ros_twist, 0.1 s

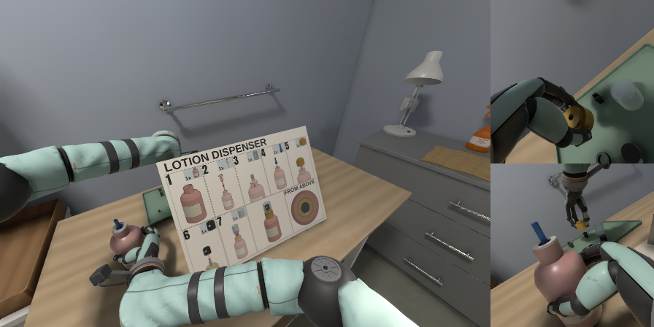R 461 347 63, 18 91 -36, 98 -19 1, 60, tips 13 4 104, 18 76 105, 4 76 106. L 698 347 77, 0 0 -100, -67 -74 0, 32, tips 13 -16 104, 18 -61 106, 3 -61 105. Base. Camera 236 14 463, 83 12 -54, 13 -99 -3

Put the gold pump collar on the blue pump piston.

right_twist: {linear: {x: 0.000, y: 0.000, z: 0.000}, angular: {x: 0.00, y: 0.00, z: 0.00}}
right_gripper: {position: 0.045}
right_thumb: {thumb_x: 0.000, thumb_y: 0.000, thumb_z: 0.000}
right_index: {index_x: 0.000, index_y: 0.000, index_z: 0.000}
right_middle: {middle_x: 0.000, middle_y: 0.000, middle_z: 0.000}
left_twist: {linear: {x: -0.121, y: 0.135, z: 0.110}, angular: {x: 0.00, y: 0.00, z: 0.05}}
left_gripper: {position: 0.018}
left_thumb: {thumb_x: 0.000, thumb_y: 0.000, thumb_z: 0.000}
left_index: {index_x: 0.000, index_y: 0.000, index_z: 0.000}
left_middle: {middle_x: 0.000, middle_y: 0.000, middle_z: 0.000}
cmd_vel: {linear: {x: 0.000, y: 0.000}, angular: {z: 0.00}}
